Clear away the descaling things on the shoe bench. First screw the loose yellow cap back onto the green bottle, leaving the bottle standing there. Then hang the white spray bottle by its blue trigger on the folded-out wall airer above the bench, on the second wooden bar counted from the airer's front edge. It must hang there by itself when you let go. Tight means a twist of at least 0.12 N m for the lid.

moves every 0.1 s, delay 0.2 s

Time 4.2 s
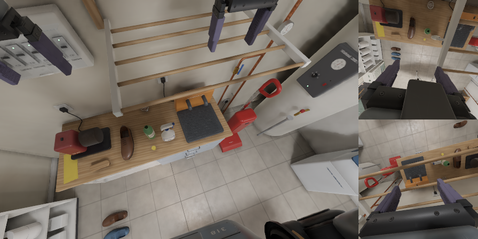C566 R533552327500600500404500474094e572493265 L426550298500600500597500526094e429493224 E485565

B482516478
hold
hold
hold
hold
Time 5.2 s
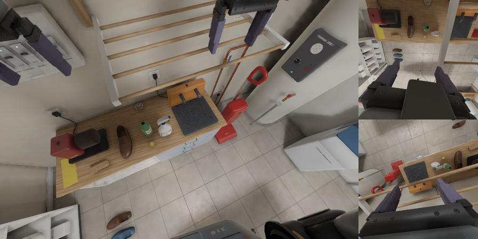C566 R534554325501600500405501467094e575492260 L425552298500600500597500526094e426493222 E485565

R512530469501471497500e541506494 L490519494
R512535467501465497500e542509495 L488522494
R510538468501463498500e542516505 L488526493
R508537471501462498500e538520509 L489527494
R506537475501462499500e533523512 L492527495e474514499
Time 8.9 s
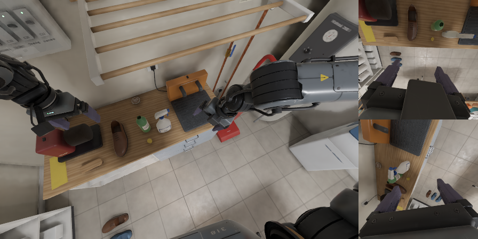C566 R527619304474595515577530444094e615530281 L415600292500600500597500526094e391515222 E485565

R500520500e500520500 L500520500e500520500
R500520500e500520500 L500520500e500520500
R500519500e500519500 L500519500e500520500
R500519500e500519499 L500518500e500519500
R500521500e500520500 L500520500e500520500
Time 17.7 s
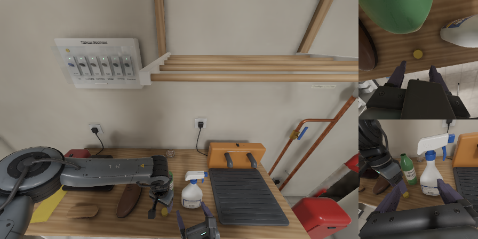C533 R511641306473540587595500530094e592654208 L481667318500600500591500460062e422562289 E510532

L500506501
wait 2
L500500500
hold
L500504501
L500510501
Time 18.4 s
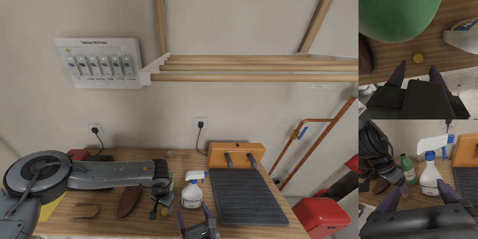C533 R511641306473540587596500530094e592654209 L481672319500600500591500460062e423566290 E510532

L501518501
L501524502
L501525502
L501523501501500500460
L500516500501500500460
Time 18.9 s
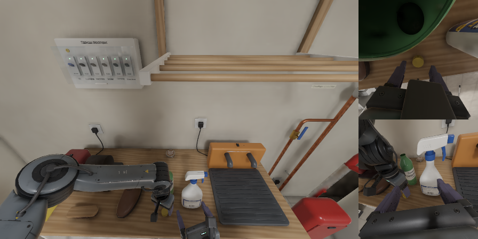C533 R511641306473540587596500530094e592654209 L481679320500600500591500460062e425571291 E510532

L499509500500500500460
L500504500
L500502500
L500500500500500500460
L500500500500500500466
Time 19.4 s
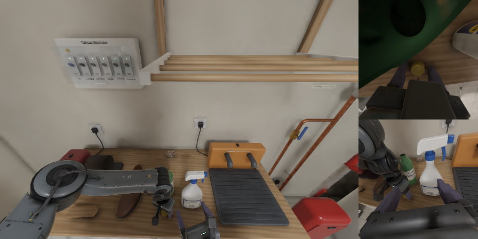C533 R511641306473540587596500530094e592654209 L481687320500600500591500460048e427576292 E510532

hold
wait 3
L500493500
L500485500
L500473500
L500462499
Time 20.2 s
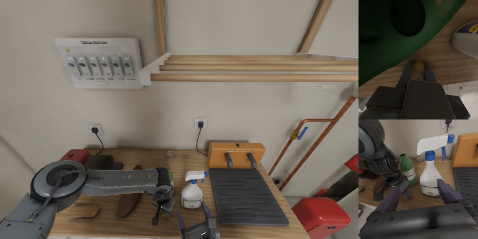C533 R511641306473540587596500530094e592654209 L481685320500600500591500460033e426574292 E510532

L500452499
L500445500e492466493
R499500501e502498504 L500443502e496465492
R497500502500501500500e503495510 L500445506e498469492
R492502505500503500500e497493522 L501449512e503473493
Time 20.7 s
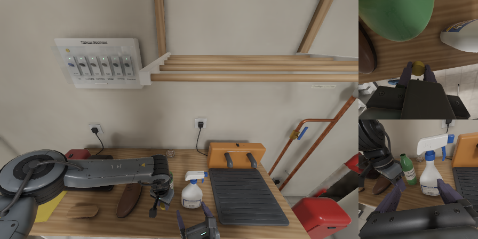C533 R511641306473540587595500530094e592653209 L481660320500600501591500459033e421558288 E510532

R484504509500505500500e489492536 L502454519
R475506514500507500500e481483557 L503463527
R469508517500508500500e474471572 L503471532e522486497
R467510521500509499500e465466569 L503480535e528487497
R467512524500509499500e460469554 L503489536e531494499
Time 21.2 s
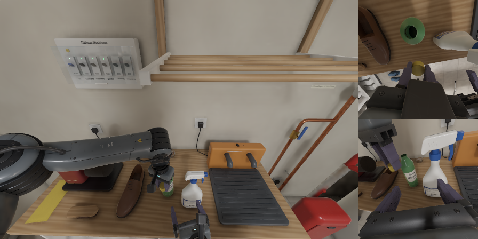C533 R504643310479540589597501523094e588649225 L482637328500600500591500460033e424549286 E510532

R471512526500507500500e467479533 L502497532
R478512528499505500500e477491516 L502503527
R485512526e486499504 L502505519
R489511523e491506496 L501505511
R493509516
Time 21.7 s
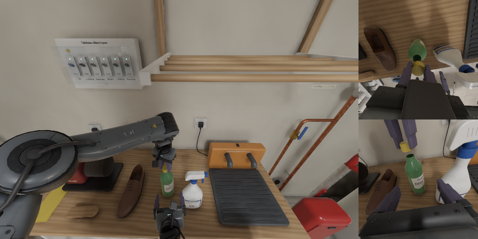C533 R488649324492540591600500509094e570635250 L483632346500600499591500460033e440547286 E510532

R496507510 L499502501
R498504505 L500501500501500500500
L500500500
hold
hold
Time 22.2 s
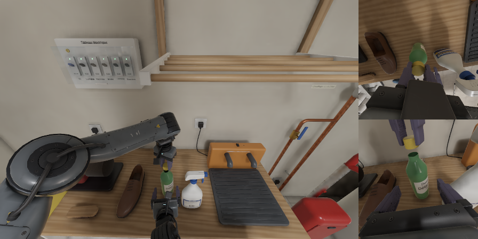C533 R484653332492540591600500509094e567638248 L483634349500600500591500460033e442549286 E510532

R500502505
R499505512
R498509521
R498512528
R498513531
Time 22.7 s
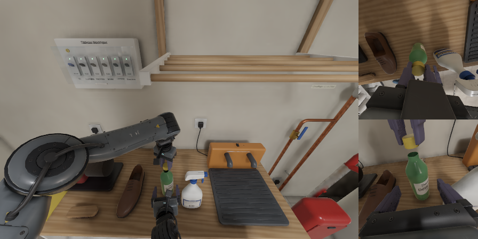C533 R484654334492540591600500509094e566639247 L484633349500600501591500460033e442549286 E510532

R498513530
R498512526
R498510520500500501460
R499506514500500501460
R500504508500500500460
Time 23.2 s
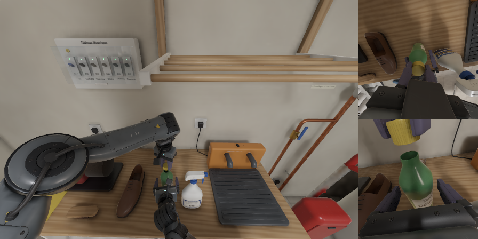C533 R483661350492540591600500509094e558640247 L483633349500600501591500460033e442549286 E510532

R500501504
hold
R500500500500500500460
R500500500500500500460
R500500499500500500490
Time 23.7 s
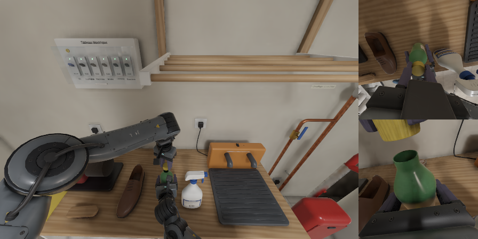C533 R482663354492540591600500509073e555639248 L484633349500600501591500459033e442549286 E510532

R500500499500500500490
R500500500500500500490
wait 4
L500501499
L499504498499500500500
L499505498
L499505498
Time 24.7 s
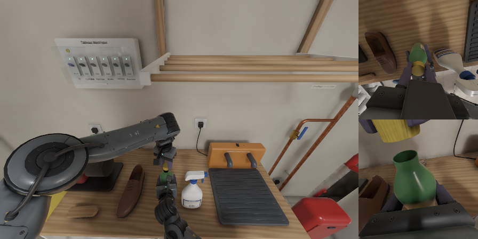C533 R482663354492540591600500509070e556639248 L483634348500600500591500459033e442549287 E510532

L499505498
L499505499
L500505500
L500505500
L500505500
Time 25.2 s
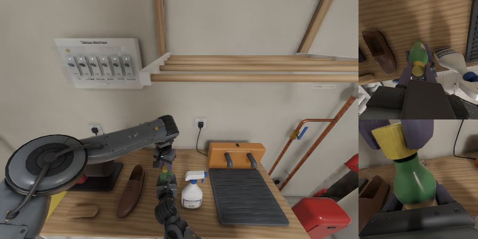C533 R482663354492540591600500509070e556639248 L483637348500600500591500460033e441551287 E510532

L500505500
L500505500
L500505500
L500506500
L500505500
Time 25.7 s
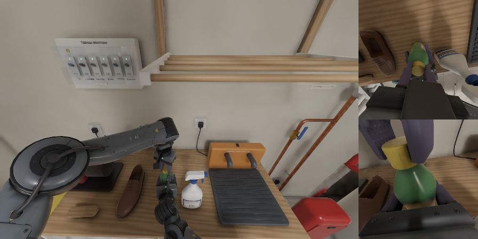C533 R482663354492540591600500509070e556639248 L483639348500600500591500459033e441552288 E510532

L500503500
L500502500
L500503500
L500500500
hold
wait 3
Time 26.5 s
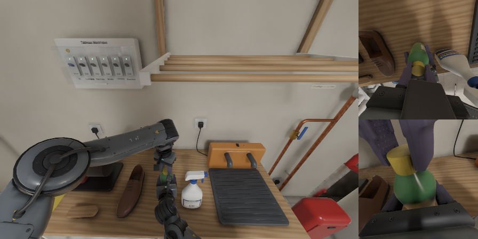C533 R482663354492540591600500509070e556639248 L483641347500600500591500459033e440553288 E510532

hold
L500500500500501500500
L500501500500514500500
L500501500500532500500
L500501500500543500500
L500501500500545501500
L500502500500545501500
L500502500500545500500
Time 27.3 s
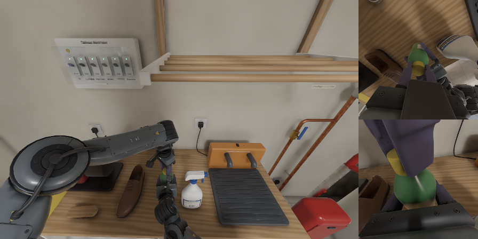C533 R482663354492540591600500508070e556639248 L483641347500600500561500421033e441551287 E510532

L499502500500546500500
L500502501501546500500
L500502501501545500500
L500502501501545500500
L500502501501545500500
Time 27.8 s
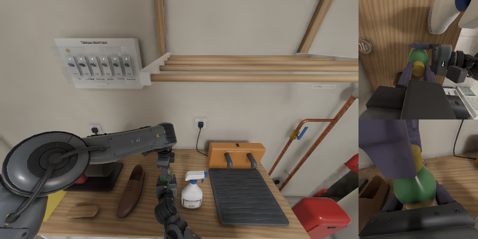C533 R482663354492540591600500508070e555639248 L483641347500600500479500402033e443546285 E510532

L500501501501546500500
L500501501501546500500
L500502501501545500500
L500502501501545500500
L500501501501546500500
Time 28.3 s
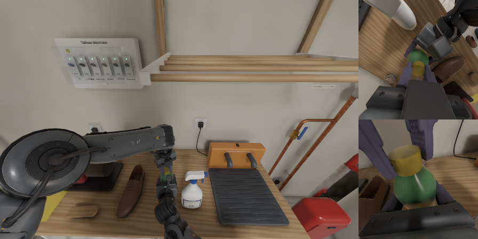C533 R482663354492540591600500508070e555639248 L483641347500600500412500453033e446543283 E510532

L500501501501546500500
L500501501501545499500
L501501501500545499500
L501501501500545500500
L501502501501546499500
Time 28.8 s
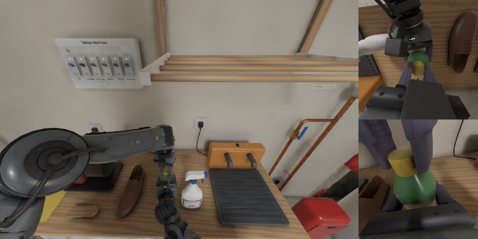C533 R482663354492540591600500509070e556639248 L483641347500600500407500537033e445542283 E510532

L501502501500546499500
L501502501500545500500
L501501500500542499500
L501501500500537499500
L501502501500534500500
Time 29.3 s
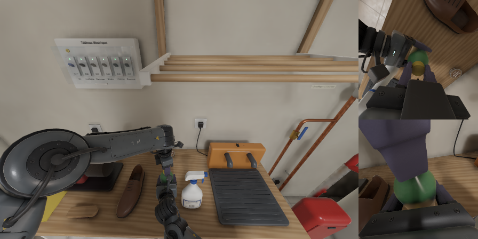C533 R483663354492540591600501508070e556639248 L483642347500600500468500595033e446543283 E510532

L501502500500534500500
L501502500500534499500
L501501500500534499500
L501502500500534500500
L501502500500535500500
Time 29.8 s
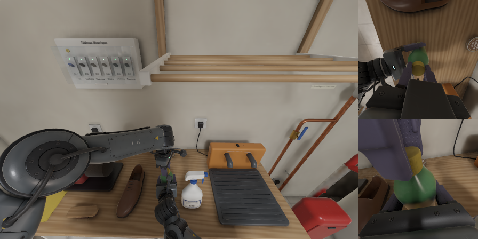C533 R483663354492540591600500508070e555639248 L483642347500600500538500592033e445543283 E510532

R500500500500500500500 L500500500500499500500
hold
hold
hold
hold
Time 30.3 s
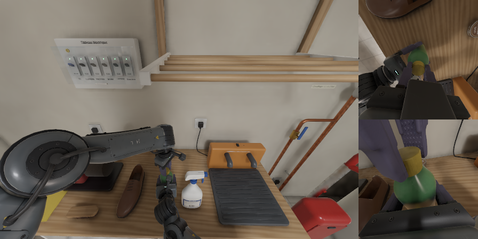C533 R482663354492540591600500508070e555639248 L483642347500600500550500587032e445544284 E510532

L500500500500503500500
L500500500500507500500
L500500500500510500500e499502501
L500500500500510500500
L500500500500506500500
L500500500500503500500
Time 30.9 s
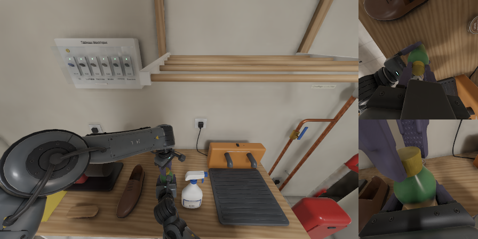C533 R483663355494540591600500507070e555639248 L483642347500600500557500582032e444544284 E510532

hold
hold
L500500500500503500500e498503502
L500500500500506500500e498504502
L500500500499508500500
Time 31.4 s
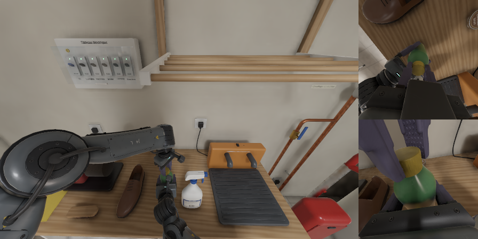C533 R483663355494540591600500507070e555639248 L483642347500600500561500579032e444544284 E510532

L500500500499508500500
L500500500500506500500
hold
hold
R500500500500498500524 L501500499500501500526
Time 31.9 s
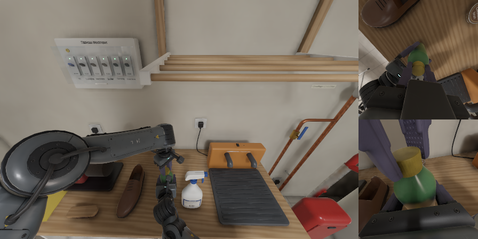C533 R483663354495540591600500506070e554638248 L483642347500600499568500573032e444545284 E510532

hold
hold
L500500500
R500500500
hold
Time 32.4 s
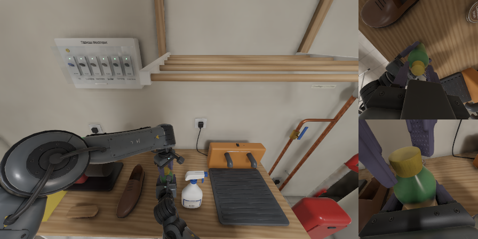C533 R483663354494540591600500507073e555639248 L483642347500600499568500573054e444545284 E510532

hold
L500500500
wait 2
R500498495500498500500 L500494500
R501495488501496500500 L500486500
R502490479502493500500 L500476500500500499500
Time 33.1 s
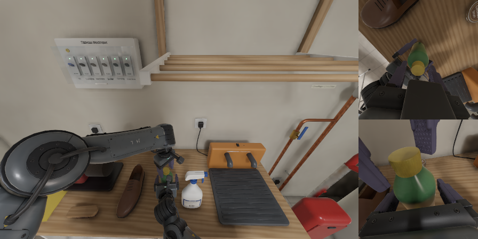C533 R483663354493540591600500508094e555639248 L483641347500600499569500573058e444545284 E510532

R502487471502490500500 L500467501500500497536e492487495
R504483463503486501500 L500461503499500493500e485486494
R507480457503483501500 L500459503498501489500
R513478453504479501500 L502457503499503484500
R519477452505476502500 L505456503499504481500
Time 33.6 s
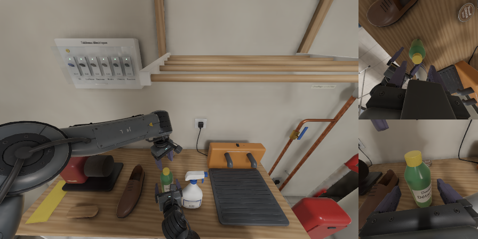C533 R484656339475536590596500527094e570642243 L483625348508600499569495573058e441539282 E510532

R528479456505475503500 L510458502500505478500
R537483462504474503500 L516459501501507476500
R545491474503474503500 L519461500502508475500
R550499486503474504500 L523463499502507474500
R551507499503473504500 L524466497502506473500
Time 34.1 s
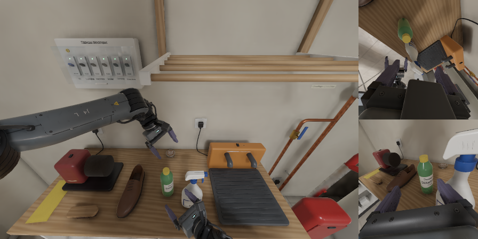C533 R502645315434527570572500569094e612632224 L489599349550587496568464564094e418536278 E510532

R550515510502474504500 L524466496502505473500
R546521519502475505500 L523466496502504473500
R540525523502476505500 L520466494501503472500
R530526523501478505500 L515466493499502473500
R522526522500481504500e470483553 L511466492498501473500
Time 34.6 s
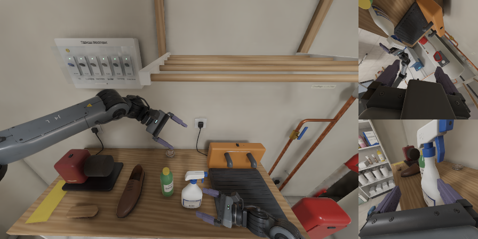C533 R525653319409519536537500593094e621621223 L501582347583556494549434557094e405546279 E510532

R516525521500484503500e463481554 L506467491497501474500
R513522519501486502500e455485550 L501468491496502475500
R509518515501489502500e454494539 L495467490495502474500
R505513510500493501500e460500526 L490467490493503473500
R502508504500496500500e475501514 L483469489492503473500
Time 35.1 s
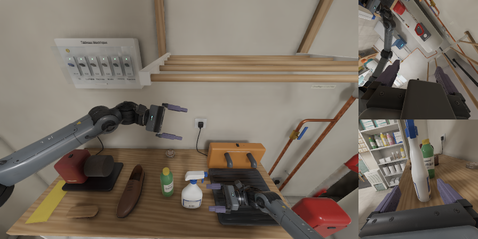C533 R536666330401512505505500600094e603614249 L505563343599511489515421559094e393566280 E510532

R500503502 L478471489492504473500
L473473490492504474500
L471477490492505476500
L475483492494504481500
L483489495496503487500
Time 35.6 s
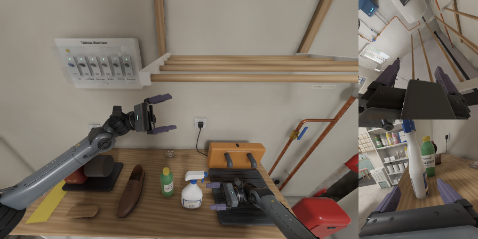C533 R537668332401511500500500600094e592614257 L493546337591462486482430569094e388588277 E510532

L492494497498502492500
hold
L500500500499501499500
hold
hold
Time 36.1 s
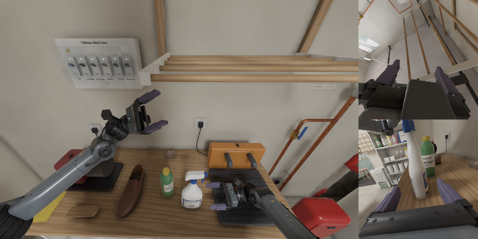C533 R537668332401511500500500600094e592614256 L486542335583446485473438573094e388599275 E510532

R496500500
R491501500
R481504500
R471506500
R464507500
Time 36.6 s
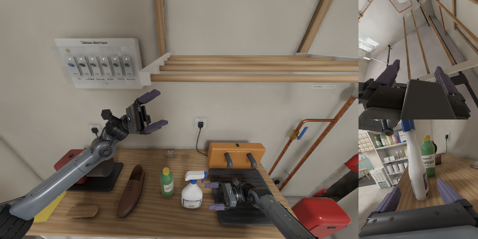C533 R534669332401511500500500600094e592614256 L486542335583446484473438574094e388599276 E510532

R463507501
R467506501
R472506500500500500460
R481504500500500500460
R489502500500500500460
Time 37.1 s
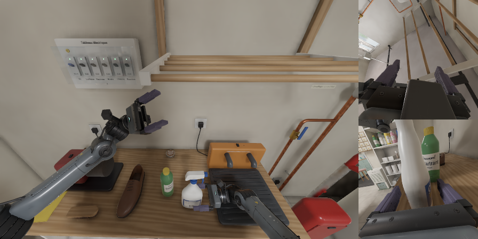C533 R516672332401511500500500600094e585618258 L486542335583446484473438574094e388599276 E510532

R495501500
hold
R500500500500500500460
R500500500500500500460
R500500500500500500490
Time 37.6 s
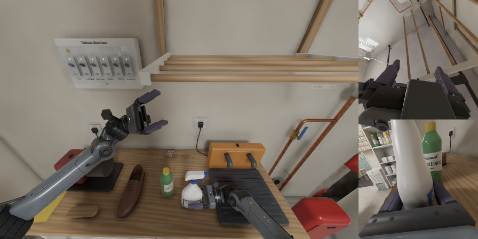C533 R511673332401511500500500600064e582619258 L486542335583446484473438574094e388599276 E510532

R500500500500500500490
R500500500500500500490
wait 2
R500495500
R500489500
R500478502 L501500500
R501469504501501500500
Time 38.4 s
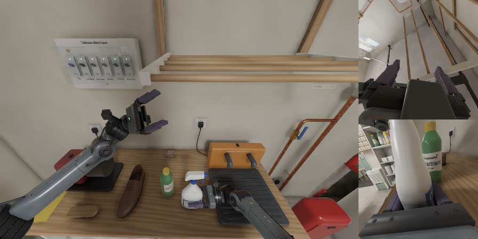C533 R511673332401511500500500600060e583619258 L486542335583446485473438574094e388599276 E510532

R501458505501502501500
R501452506500503502500
R500448508501505502500e523492492
R500447510501506502500
R501446510501506502500
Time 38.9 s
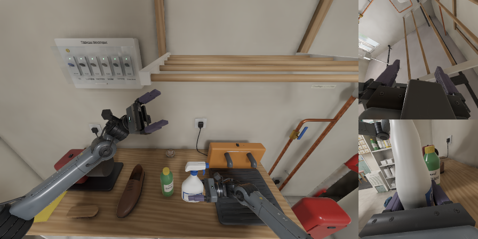C533 R511656333401511503503500600060e594613256 L486542335583446485473438574094e388599276 E510532

R501446510501505503500
R500446511501506503500 L500500501
R500446511500506502500
R501446510501506502500
R501446510501506502500
